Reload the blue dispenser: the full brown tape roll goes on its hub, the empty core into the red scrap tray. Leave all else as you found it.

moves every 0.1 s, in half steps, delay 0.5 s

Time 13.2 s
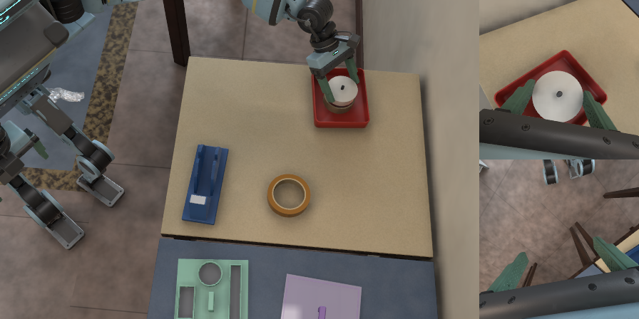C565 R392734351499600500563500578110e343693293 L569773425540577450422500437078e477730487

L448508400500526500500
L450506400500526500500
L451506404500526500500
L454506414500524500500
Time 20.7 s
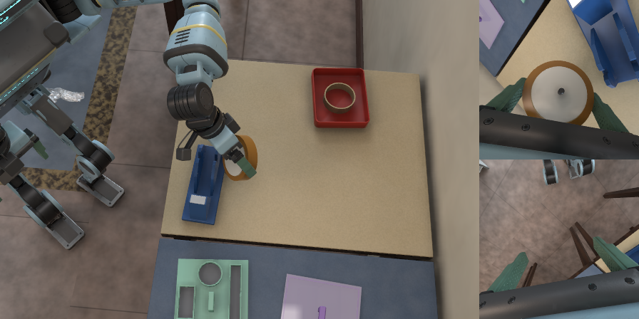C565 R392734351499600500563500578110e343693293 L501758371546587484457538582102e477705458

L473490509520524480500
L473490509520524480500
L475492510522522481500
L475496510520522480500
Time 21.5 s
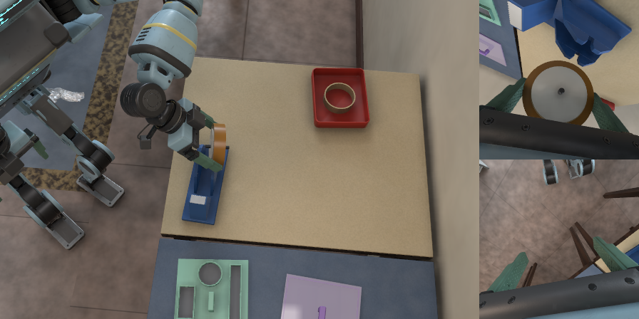C565 R392734351499600500563500578110e343693293 L488752376568572488502514599102e474695455

hold
L500500500
hold
L500502500
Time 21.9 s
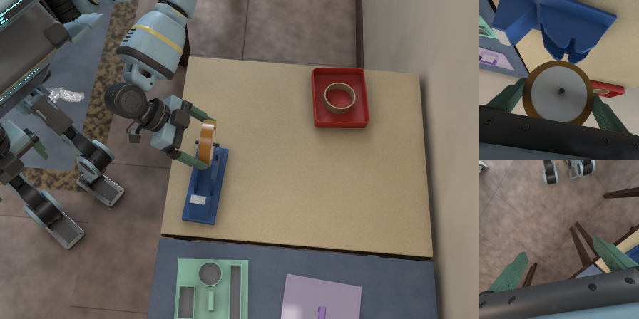C565 R392734351499600500563500578110e343693293 L484753378575565487515502599102e473694453

L500514500
L500528500
L500548500e505518483
L500564500501500498500e506526477
L498560499e507530479
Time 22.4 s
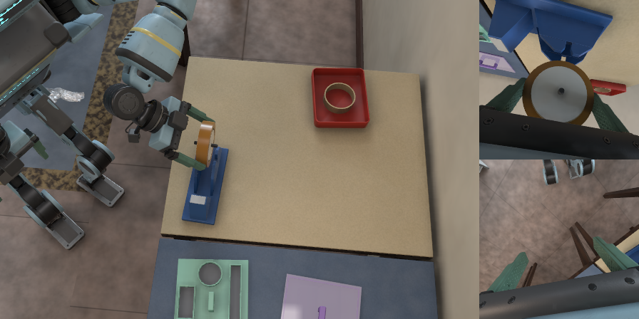C565 R392734351499600500563500578110e343693293 L484754378575565487517500598102e473694453

L500546500e506526485
L500534500e503516488
L500530500500498500500
L500516500
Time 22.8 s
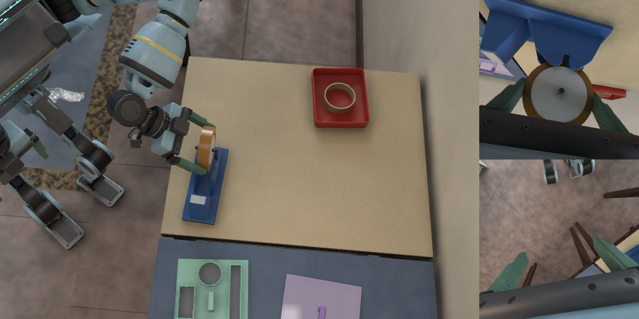C565 R392734351499600500563500578110e343693293 L484764378576564487517500599102e474698449

hold
hold
hold
L500500500500500500510
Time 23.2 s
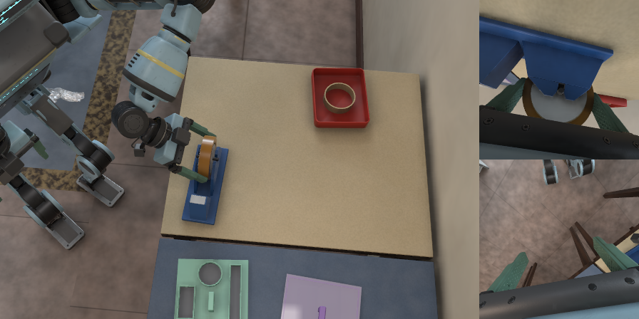C565 R392734351499600500563500578110e343693293 L484772378576564487517500599102e475702447

hold
hold
hold
L491492502
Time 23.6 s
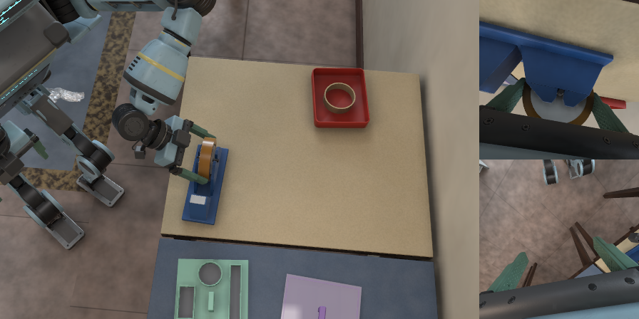C565 R392734351499600500563500578110e343693293 L484774378576564488516500599102e475703446

L479480503
L462464504
L444446508
L442428508
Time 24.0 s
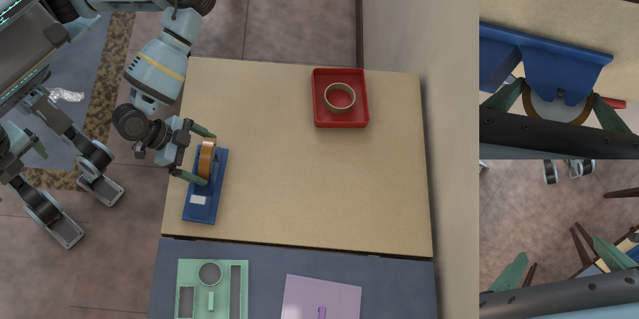C565 R392734351499600500563500578110e343693293 L484774378576564488516500599110e475703446

L451418506500500500500
L466424505
L478440505
L489464503
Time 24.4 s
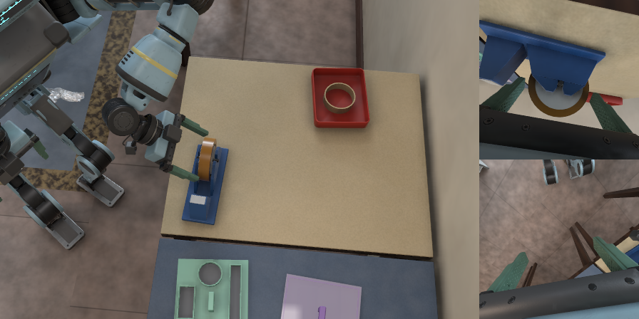C565 R392734351499600500563500578110e343693293 L477768379576564488516500599110e474701446

L496486501
hold
hold
hold
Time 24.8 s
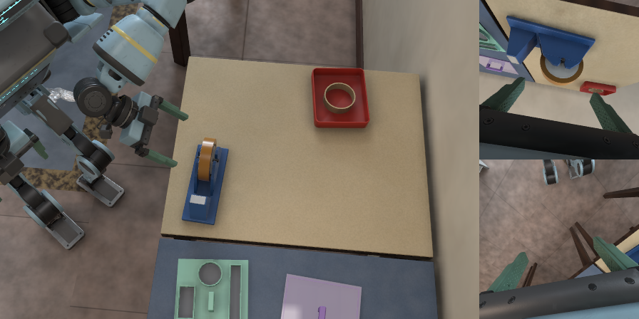C565 R392734351499600500563500578110e343693293 L468751381576564487517500599110e471692446

hold
hold
hold
hold
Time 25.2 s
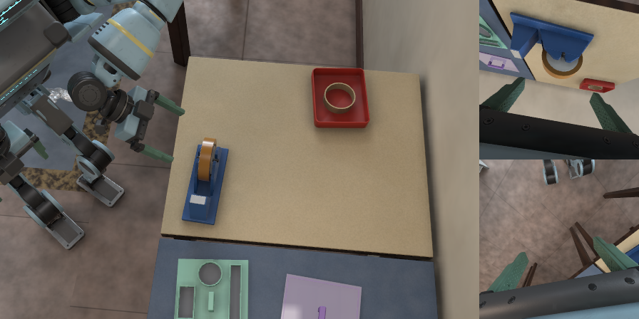C565 R392734351499600500563500578110e343693293 L467748381576564488516500599110e470689447

hold
hold
hold
hold
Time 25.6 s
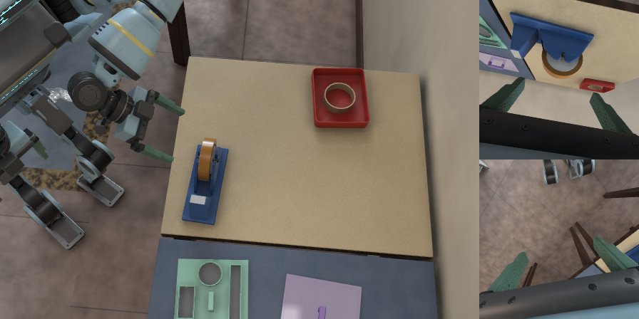C565 R392734351499600500563500578110e343693293 L467748381576564488516500599110e470689447

hold
hold
hold
hold
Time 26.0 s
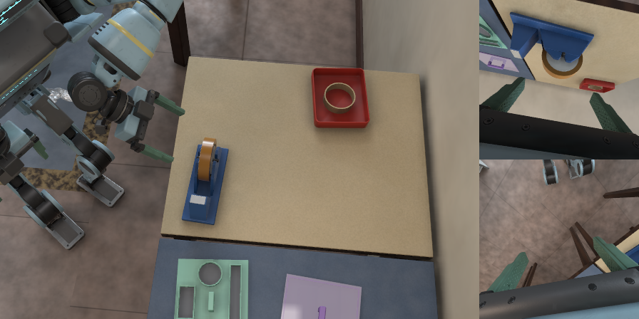C565 R392734351499600500563500578110e343693293 L467748381576564488516500599110e470689447

done
